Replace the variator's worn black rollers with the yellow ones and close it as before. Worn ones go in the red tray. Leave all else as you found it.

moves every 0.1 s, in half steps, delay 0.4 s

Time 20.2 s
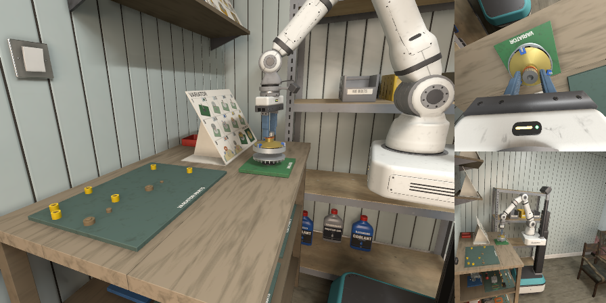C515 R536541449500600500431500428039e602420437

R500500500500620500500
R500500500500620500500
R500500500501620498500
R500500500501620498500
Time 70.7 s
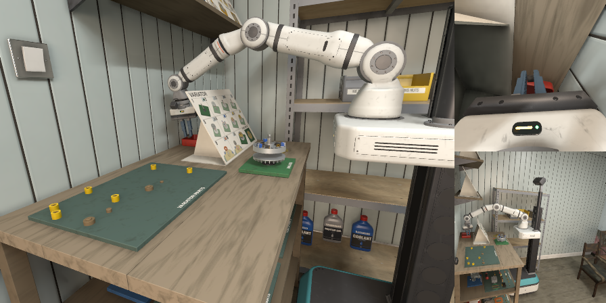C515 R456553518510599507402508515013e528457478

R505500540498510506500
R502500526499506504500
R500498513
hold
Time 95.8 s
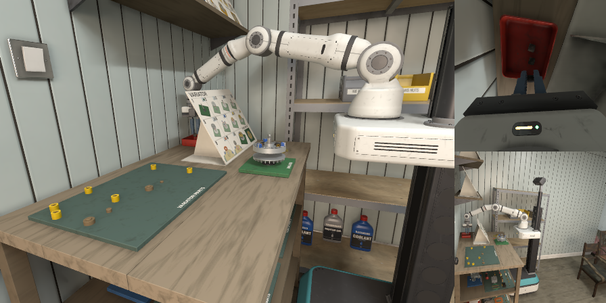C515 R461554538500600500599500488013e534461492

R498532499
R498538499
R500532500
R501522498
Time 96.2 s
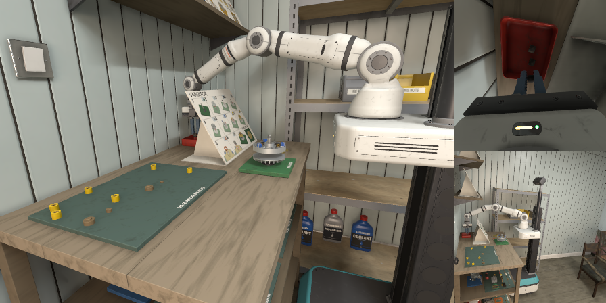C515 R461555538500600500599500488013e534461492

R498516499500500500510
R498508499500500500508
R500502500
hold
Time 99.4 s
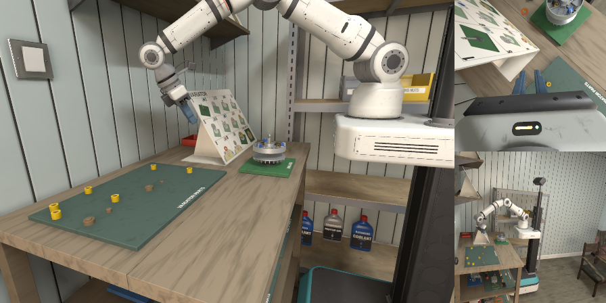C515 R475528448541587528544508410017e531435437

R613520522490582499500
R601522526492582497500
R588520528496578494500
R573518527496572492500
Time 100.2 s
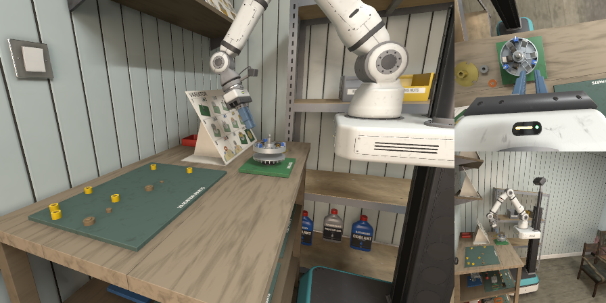C515 R523535449539589475451497413017e554409452

R506520502
R500512500
hold
hold
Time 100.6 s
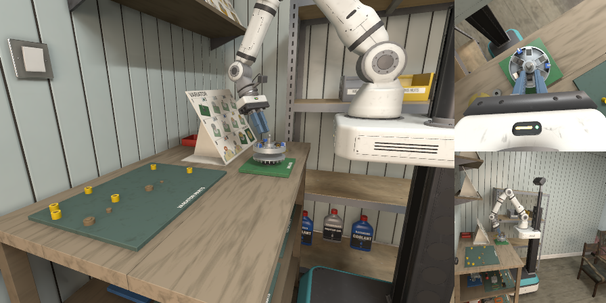C515 R533540453532587462423500436017e557408461

hold
hold
R500510500
R501520498
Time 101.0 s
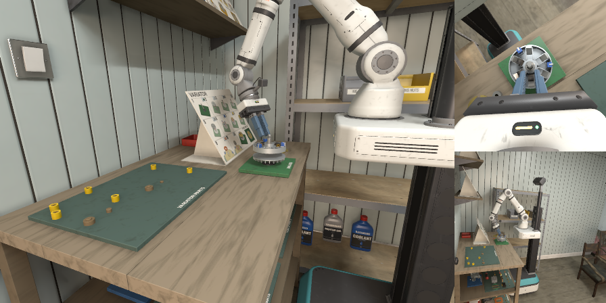C515 R533542453532586461423500437017e556410462

R501522498
R500520500
R502514501
R502510501
hold
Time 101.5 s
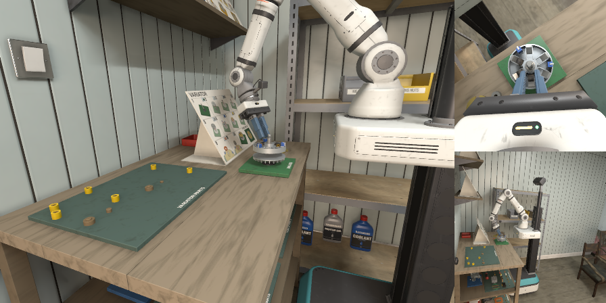C515 R533544453532586461423500437017e554411463

hold
R500500500502500501495
hold
R500500500500500500500
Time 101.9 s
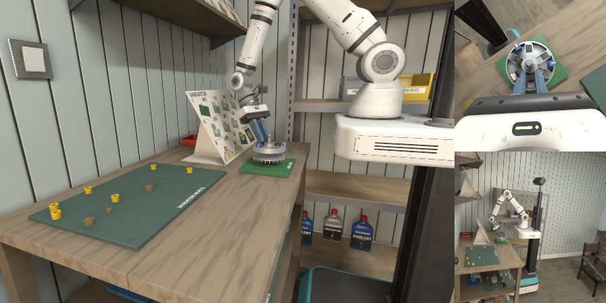C515 R533548453532586461423500437017e552414463

hold
hold
R500498500500500500497
R500500500500500500496
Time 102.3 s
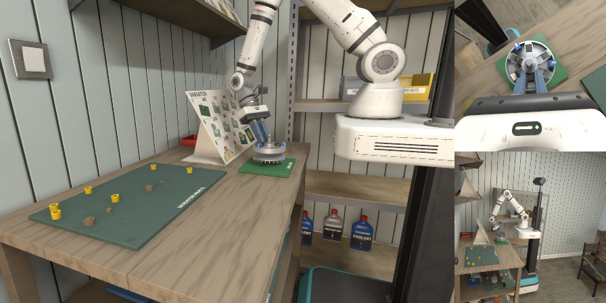C515 R533548453532587462423500437014e552414463

R500500500500500500508
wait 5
R500488500
R498478499
R492472499502500501500
R482472498504498499500
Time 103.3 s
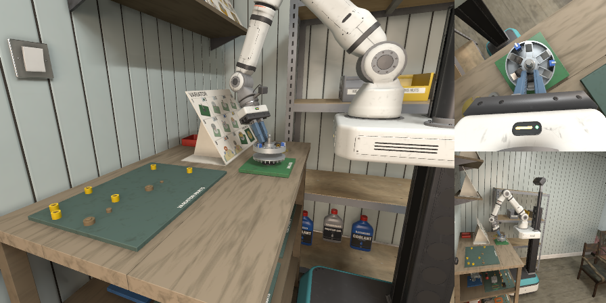C515 R533548453532587461423500437013e552414463

R455476495511496498500
R427484490520496496500
R405492480527500495500
R391500473534502495500
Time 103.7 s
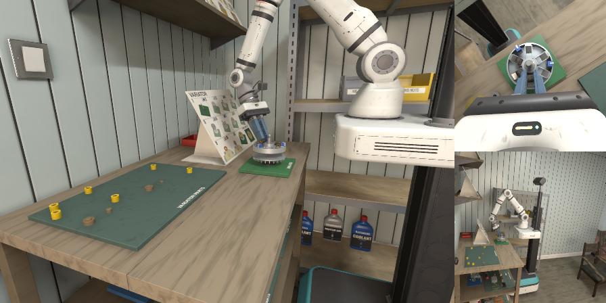C515 R532544453532587462423500437013e554411462

R387506466535506495500
R387512459537510498500
R386518463537514502500
R383522471539514505500
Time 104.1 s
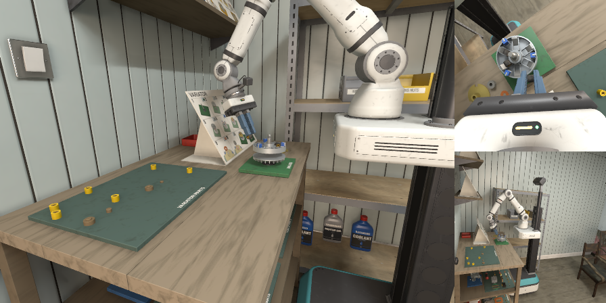C515 R518540451535590475424512436013e551413455

R381524483535514508500
R382528500533514514500
R388530525528514516500
R395532549520514515500
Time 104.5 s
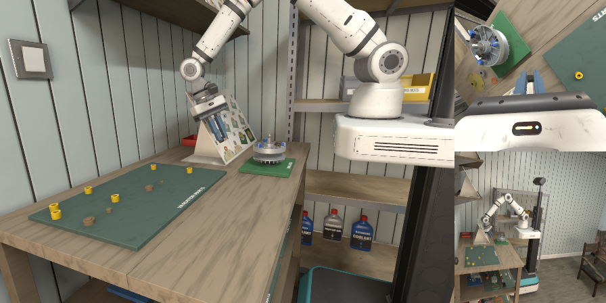C515 R496542444537593495421528445013e539424443

R410530577514518515500
R428526598507524515500
R451518612503532516500
R469512621499538515500
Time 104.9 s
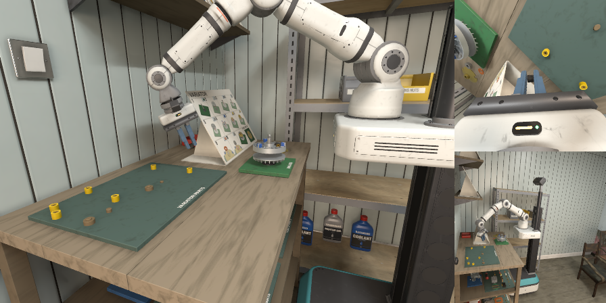C515 R468548443530594518413535464013e527442437

R488506623495540513500
R502502623494540511500
R514498621494540511500
R521498619495536509500
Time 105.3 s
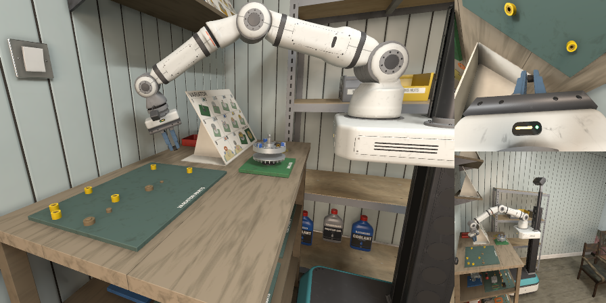C515 R452553462524595519405527483013e521457446

R525496618495532509500
R529498618495528509500
R532498617495522509500
R533500615495516509500
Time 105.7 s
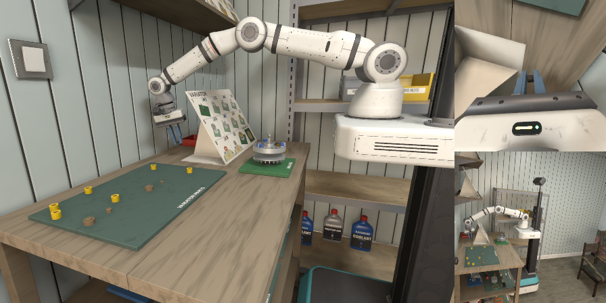C515 R451554488520598509403519512013e523461463

R531502608496512511500
R527502600500508513500
R525500589501504511500
R522500577501502509500
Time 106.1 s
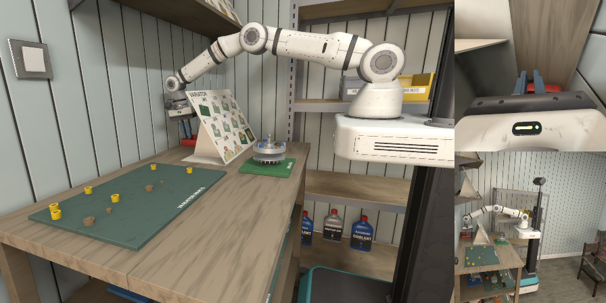C515 R456553511515599502406514530013e528461479

R519502568501500509500
R516500558504500508500
R511500542502500505500
R506500525501500503500
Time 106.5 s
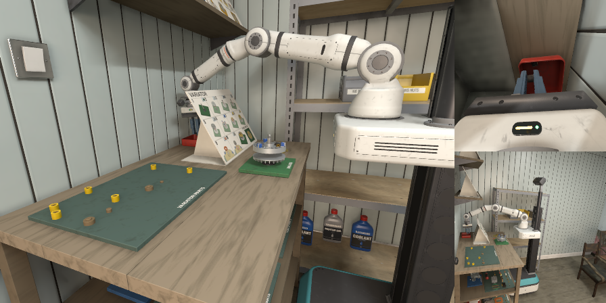C515 R463554536506600498408506538013e534462492

R502500511
hold
hold
hold
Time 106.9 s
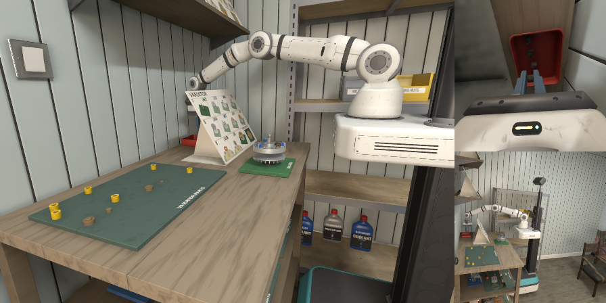C515 R467554549501600500407501538013e537464498

R500514500
R500528500499500502500
R500534500
R501528498
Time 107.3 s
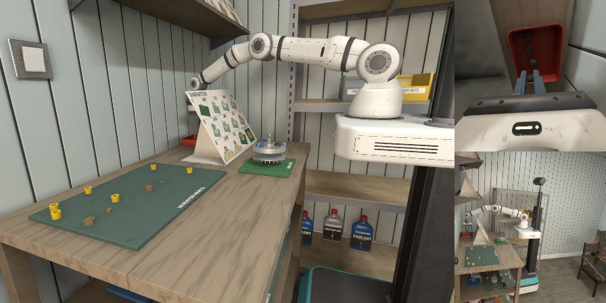C515 R467554550500600500407500538013e538465499

R501520498
R500512500500500500510
R502506501500500500508
hold
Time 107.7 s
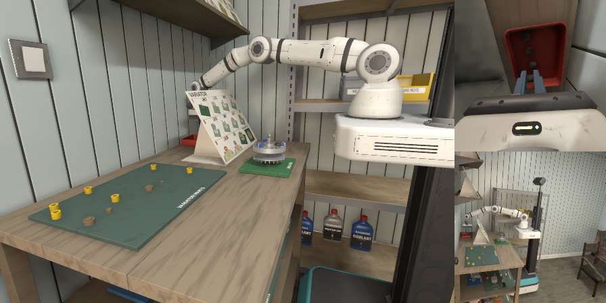C515 R467560550500600500407500538013e537467499

hold
hold
hold
hold
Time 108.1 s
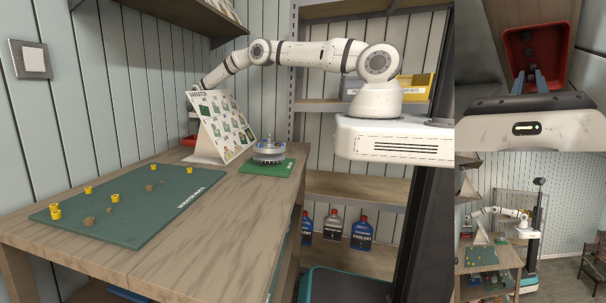C515 R467562550500600500407500538021e537469499

hold
hold
hold
hold
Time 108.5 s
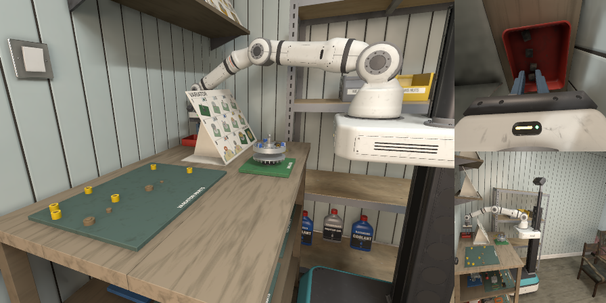C515 R467562550500600500407500538021e537469499

hold
hold
hold
R500488500
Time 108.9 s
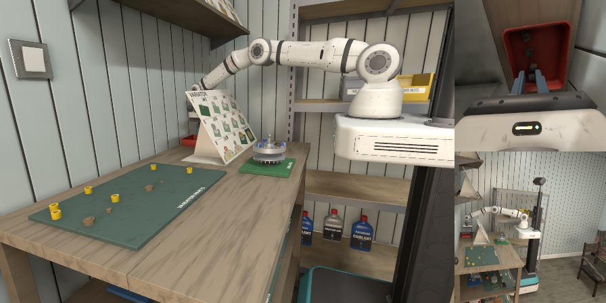C515 R467562550500600500407500538021e537469499

R500476500
R499470496
R496472486
R489478464499500497500
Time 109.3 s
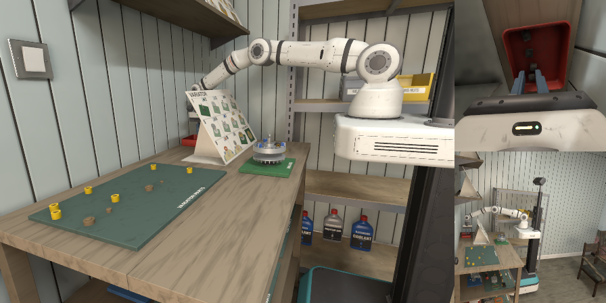C515 R467562550500600500407500538021e537469499

R480484440498500495500
R468490413498500495500
R462494394499500496500
R457496384499502496500
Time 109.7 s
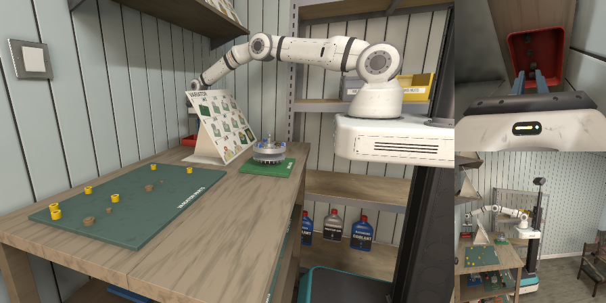C515 R467557549500600500407500538021e537465498

R455496383
R455498385500504500500
R455498383501506503500
R456498381501506504500
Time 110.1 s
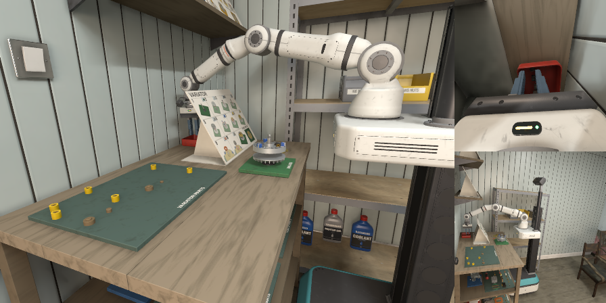C515 R459554528503600499408504538021e533460489

R458500382500506506500
R462500383500504506500
R467500381498504506496
R476498378497504508500
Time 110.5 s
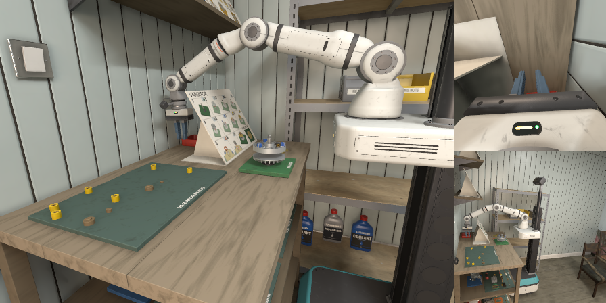C515 R449554503503600499409503541021e527458476

R487494377497500508500
R509486381494492506500
R533480386492484506500
R563474403490476503500
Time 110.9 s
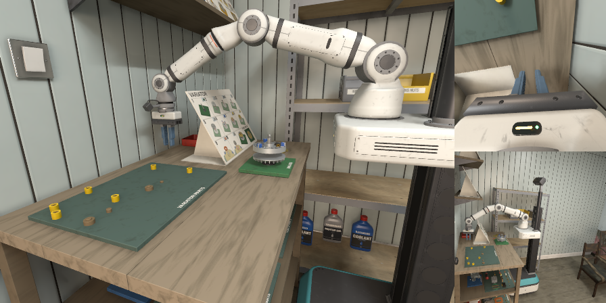C515 R441554477499600499410499545017e524456462

R585468419489468501500
R603466440488462498500
R612464458487460500500
R618464475487462500500
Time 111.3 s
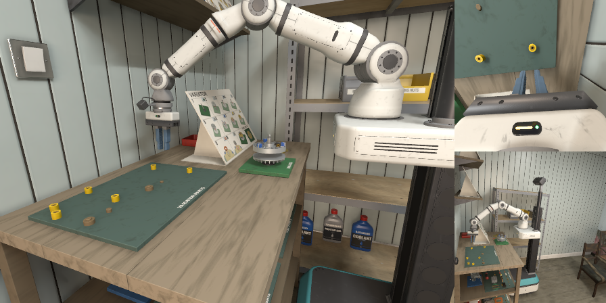C515 R445551451494600494407497537017e526446450

R620466488487466500500
R623468500485474501500
R621470510484482503500
R622474521482494502500
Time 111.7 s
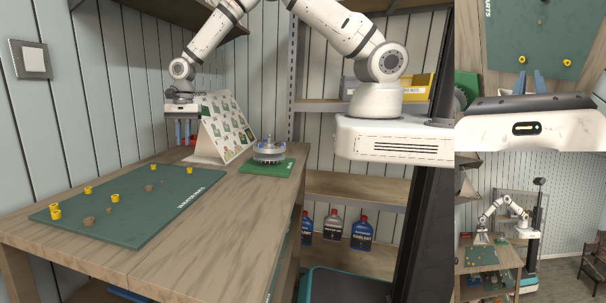C515 R467544439497599485401498511017e536427445

R620478526481506500500
R615484533479518499500
R610490538480524497500
R599496538482528498500
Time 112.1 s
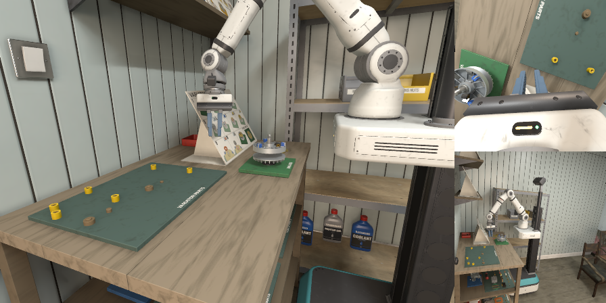C515 R493538439498597474400496494017e551411447

R588502534484530499500
R576508530486528497500
R567512527489526496500
R554520523492522497500
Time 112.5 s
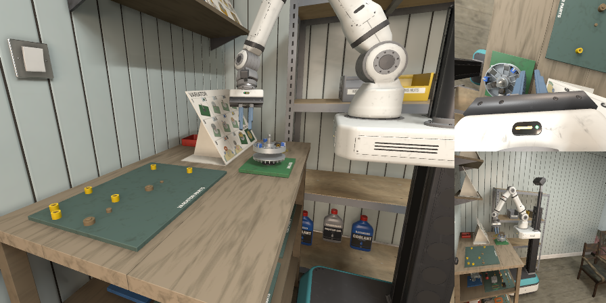C515 R518535446493592461400496509017e565402455

R538526517494516500500
R522526510496510499500
R508522503
hold
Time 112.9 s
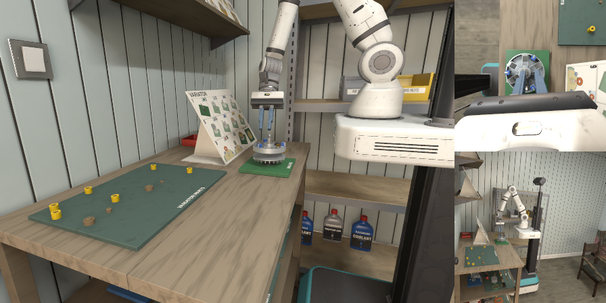C515 R534537452485588454404499530017e573399463

hold
hold
R500500500
hold
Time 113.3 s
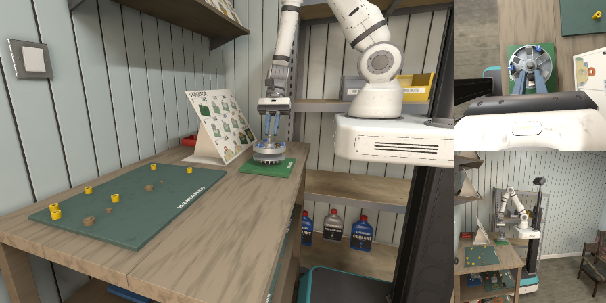C515 R538542454482587453406500535017e570402469

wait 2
R500510500
R500520500
R497522501
R498520499
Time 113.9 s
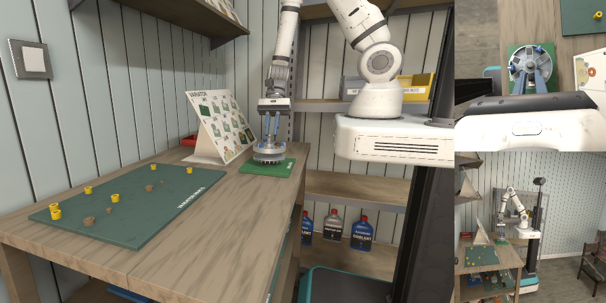C515 R538542454482587453406500535017e570402469

R501514498
R500510500
hold
hold
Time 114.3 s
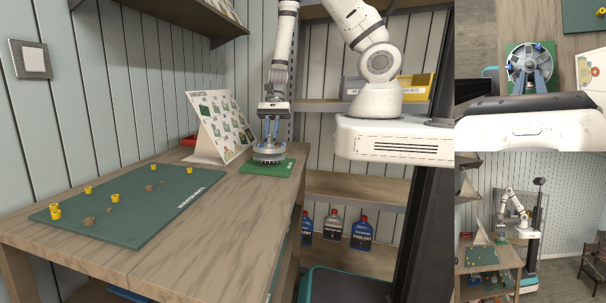C515 R538546454482587453406500535017e567405470

hold
R500500500500500500495
hold
hold
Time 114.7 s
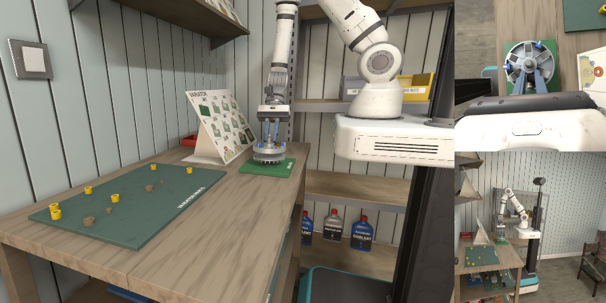C515 R538548454482587453406500535017e565407472

hold
R500498500500500500497
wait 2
R500500500500500500496
R500500500500500500508
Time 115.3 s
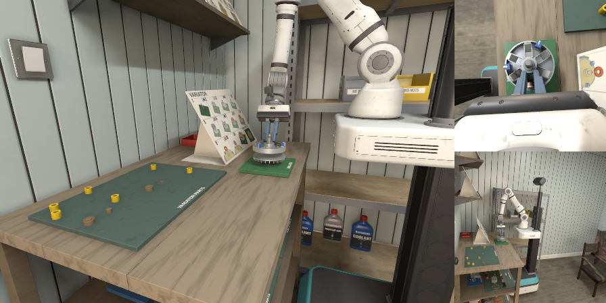C515 R538548454483587453406500535013e565407472

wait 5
R500490500
R500476500
R498464499502498501500
R490458499504494501500
R461454497509482503500
R432454494517470506500
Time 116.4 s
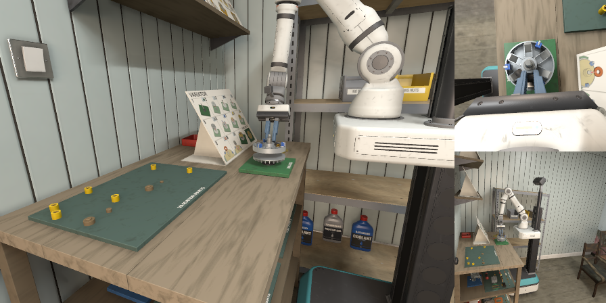C515 R537548454483587453406500535013e565406471

R407466483523462506500
R389480473525458507500
R381494464523460506500
R383504458520468503500
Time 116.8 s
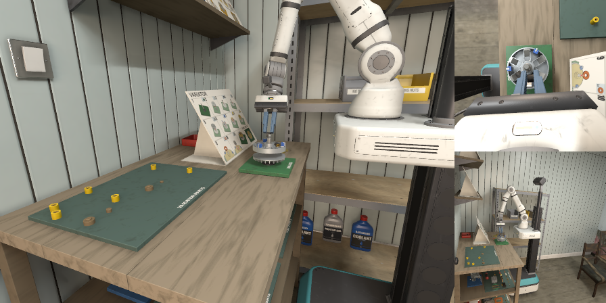C515 R534538454484588455404498529013e572400465

R383512458518480502500
R381518464516490501500
R379524471515502501500
R378530479513512500500
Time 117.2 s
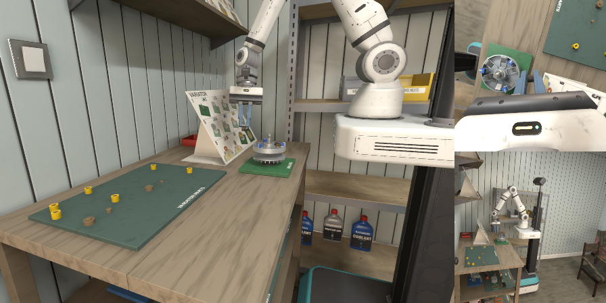C515 R511533449492595469400492499013e566401454

R379534490511520499500
R380538503509528499500
R382540519508534501500
R385542533508536501500
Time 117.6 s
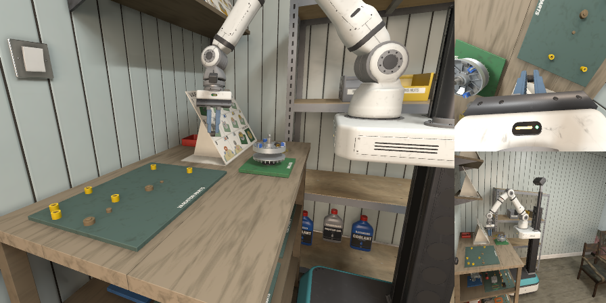C515 R485537441495598480401493489013e551411447

R398540556508534501500
R416538579509532499500
R445530604507526498500
R471522621506520496500
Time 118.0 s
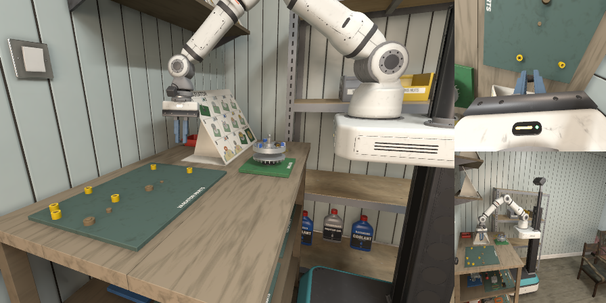C515 R462543440494599488400494504013e535428444

R498512628504516493500
R517506629503512492500
R529502626500508494500
R538500625500504494500
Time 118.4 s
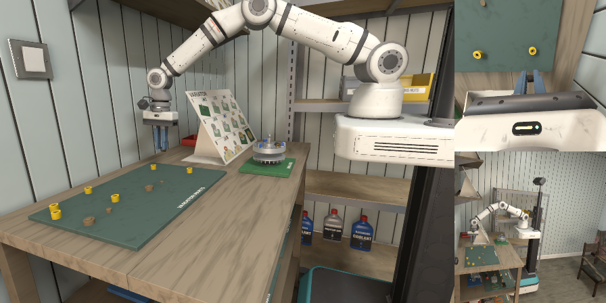C515 R441552456493600497405494529013e525448450

R541500622500504494500
R542498618500502494500
R540498613
R536500605
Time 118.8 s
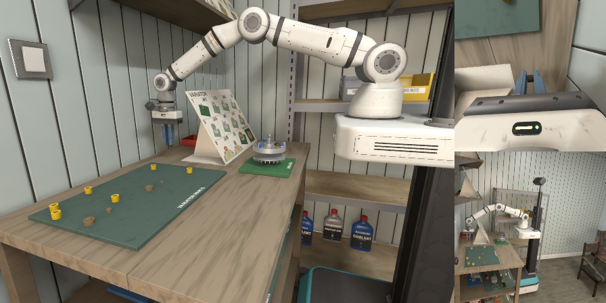C515 R443554484498600499407499538013e525454464

R532502593
R525500582500498500500
R520500572501498503500
R515502562503498503500
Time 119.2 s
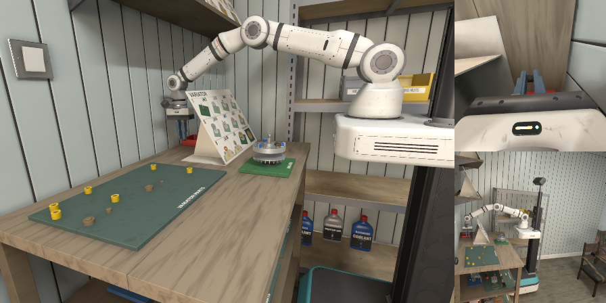C515 R452553510502600499408502539013e528457478

R510502544
R505502527
R502498513
hold
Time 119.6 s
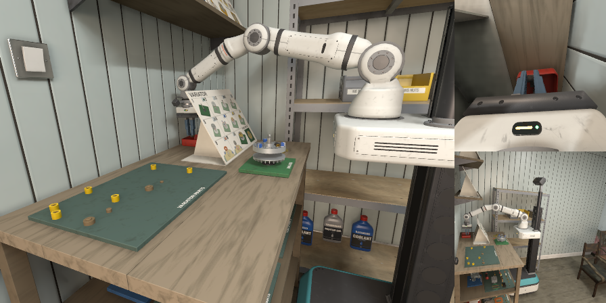C515 R457554528501600499408502538013e532460488

hold
hold
R494518506501500504500
R487534513504500508500
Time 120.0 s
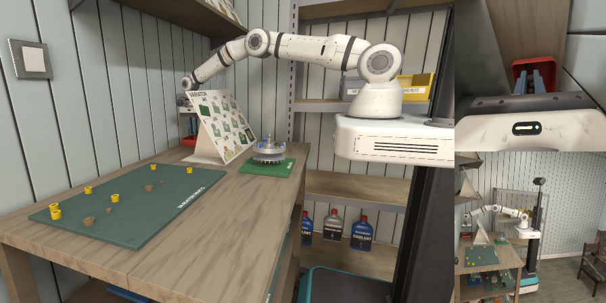C515 R459554535501600500407501538013e533463491

R488540515504500508500
R489530513
R492524510501500504500
R494516506501500503510
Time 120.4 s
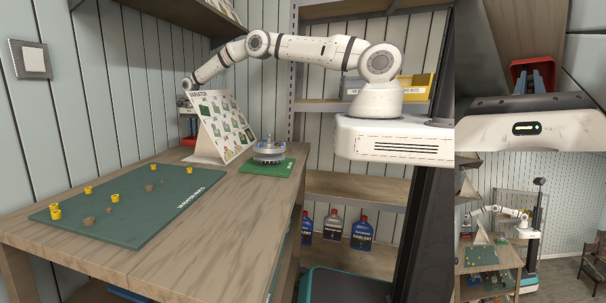C515 R458557536499600500407499538013e533464491

R497508501500500500508
R500500500
hold
hold
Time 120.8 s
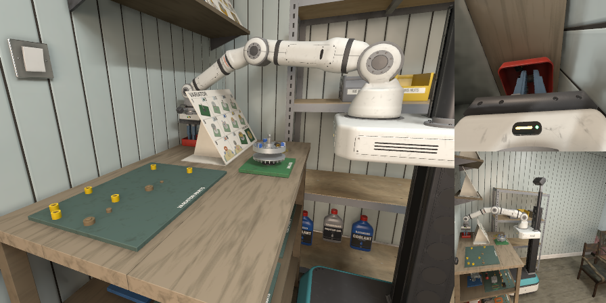C515 R456563539495600502408495538013e532470493

hold
hold
hold
hold
